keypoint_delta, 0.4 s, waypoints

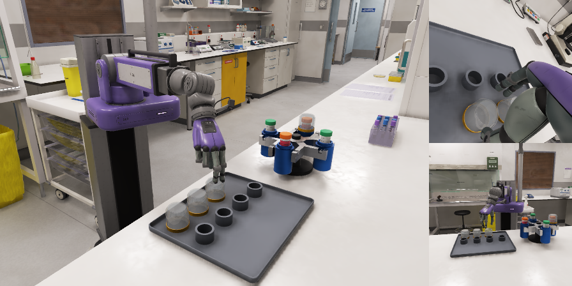R 2 370 726, -1 100 0, 25 0 -97, 61, tips 15 9 122, 24 85 123, 6 86 123, -8 31 79, -18 32 70. Base. Camera 454, 0 37 93, 100 0 0

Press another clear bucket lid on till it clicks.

R501507500498500504500500496t500500500r500500499l500500500 B500500500
